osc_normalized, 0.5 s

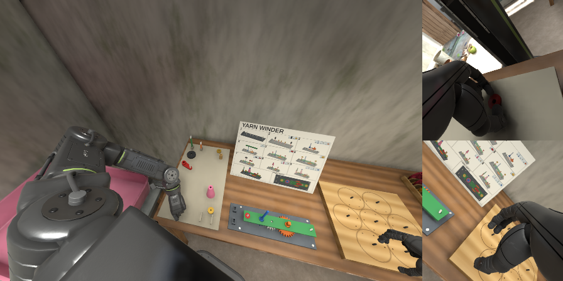R 402 -370 211, 0 0 -100, 91 42 0, 48, tips 13 9 105, 20 70 105, 6 70 105, -9 34 55, -18 33 50. L 232 280 7, 0 0 -100, 66 75 0, 9, tips 15 -23 91, 15 -53 92, 5 -37 55, -8 -34 50, -18 -34 44. Base. Camera 122 39 699, 61 34 -72, 49 -87 0

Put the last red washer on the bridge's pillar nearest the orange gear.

[0.000, 0.002, 0.001, 0.000, 0.000, 0.000, -0.19, 0.000, 0.000, 0.000, 0.000, 0.000, 0.000, 0.000, 0.000, 0.000, 0.000, 0.000, 0.000, 0.000, 0.000, 0.000, 0.291, -0.446, 0.246, -0.005, -0.002, 0.336, 1.00, 0.000, 0.005, 0.006, 0.000, 0.000, 0.000, 0.000, 0.000, 0.013, 0.000, 0.001, 0.007, 0.000, 0.000, 0.000, 0.000, 0.000, 0.000]
